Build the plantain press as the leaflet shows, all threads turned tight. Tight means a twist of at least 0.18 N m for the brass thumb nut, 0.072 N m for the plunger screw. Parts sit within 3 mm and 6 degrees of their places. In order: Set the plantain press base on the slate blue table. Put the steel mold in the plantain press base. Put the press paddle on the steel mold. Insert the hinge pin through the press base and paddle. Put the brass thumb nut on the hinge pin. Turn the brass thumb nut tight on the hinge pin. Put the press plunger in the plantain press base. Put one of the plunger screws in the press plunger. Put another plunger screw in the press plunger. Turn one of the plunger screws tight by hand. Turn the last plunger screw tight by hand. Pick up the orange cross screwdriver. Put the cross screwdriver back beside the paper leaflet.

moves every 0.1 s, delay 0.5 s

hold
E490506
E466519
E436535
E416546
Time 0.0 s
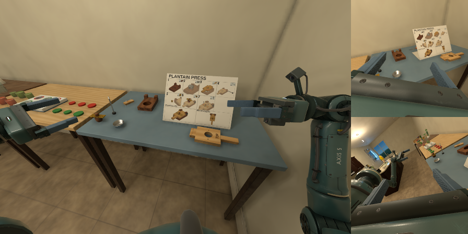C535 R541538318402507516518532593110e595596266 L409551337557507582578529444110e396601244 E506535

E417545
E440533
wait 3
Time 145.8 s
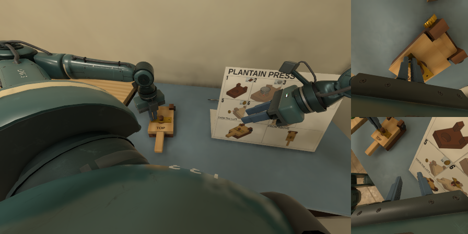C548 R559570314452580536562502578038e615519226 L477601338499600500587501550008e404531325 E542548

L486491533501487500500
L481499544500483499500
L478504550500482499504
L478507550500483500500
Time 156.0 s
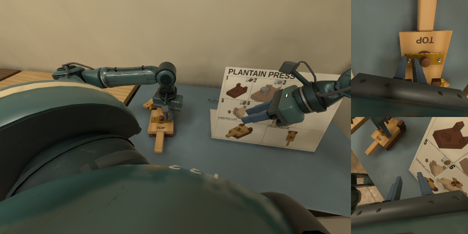C548 R559570314452580536562502578038e615519226 L495601338499600499402499518016e420550337 E542548

L500500500500463500500
hold
L500500500500498500500
hold
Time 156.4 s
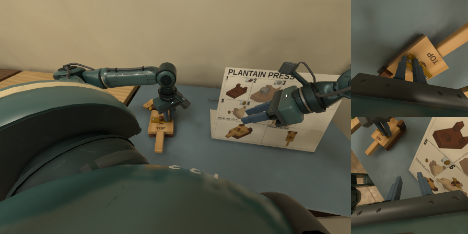C548 R559570314452580536562502578038e615519226 L495601338499600499424499435016e420550337 E542548

L500500500500504500484
L500500500500525499500
L501500500500547499500
L500500500500559500500
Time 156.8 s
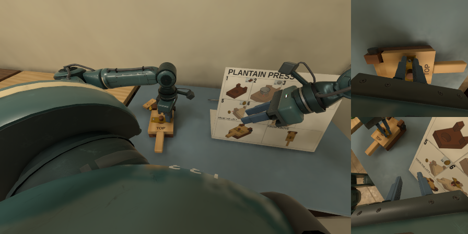C548 R559570314452580536562502578038e615519226 L495601338499600499470498405016e420551337 E542548

L500500500500561500500
L500500500500561500500
L500500500500562500500
L500500500500561500500
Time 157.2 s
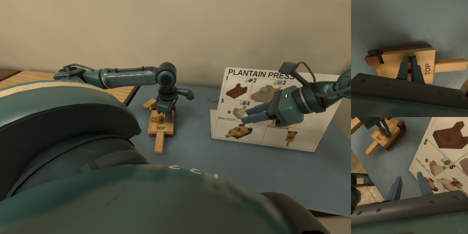C548 R559570314452580536562502578038e615519226 L495601338500600499448499414008e420551337 E542548

L500500500500561500500
L500500500500562500500
L500500500500562500500e500496501
L500500500500562500500
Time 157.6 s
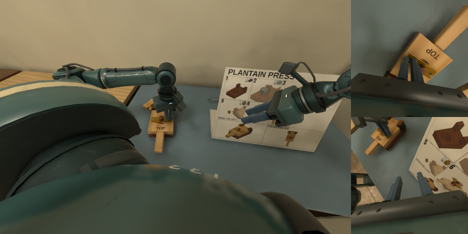C548 R559570314452580536562502578038e615519226 L495601338500600499403500474008e420550337 E542548

L500500500500561500500
L500500500500561500500
L500500500500562500500
L500500500500562500500
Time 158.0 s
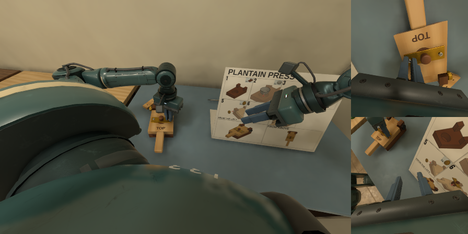C548 R559570314452580536562502578038e615519226 L495601338500600499426501567008e420550337 E542548

L500500500500562500500
L500500500500561500500
L500500500500562500500
L500500500500562500500
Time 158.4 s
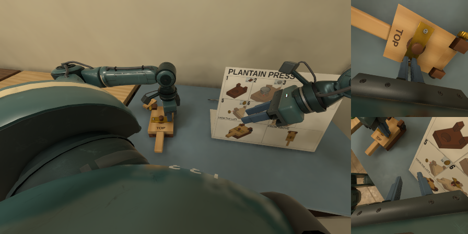C548 R559570314452580536562502578038e615519226 L495601338500600499494501600008e420549337 E542548

L500500500500561500500
L500500500500561500500
L500500500500562500500
L500500500500561500500
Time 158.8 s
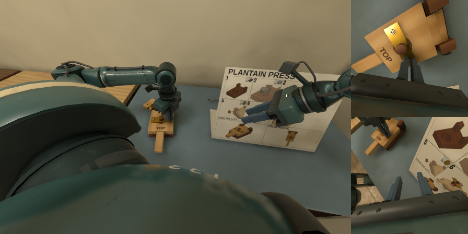C548 R559570314452580536562502578038e615519226 L495601338500600499574501567008e420549337 E542548

L500500500500561500500e500495501
L500500500500561500500
L500500500500553500510
L500500500500512500508
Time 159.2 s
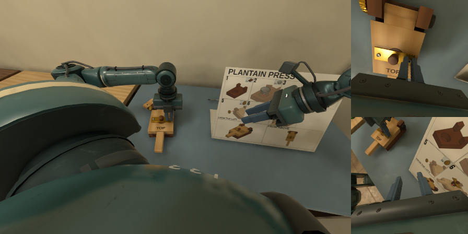C548 R559570314452580536562502578038e615519226 L495601338500600499599500485008e420549337 E542548

L500500500500467500500
L500500500500444500500
L500500500500439500500
L500499500500438500500
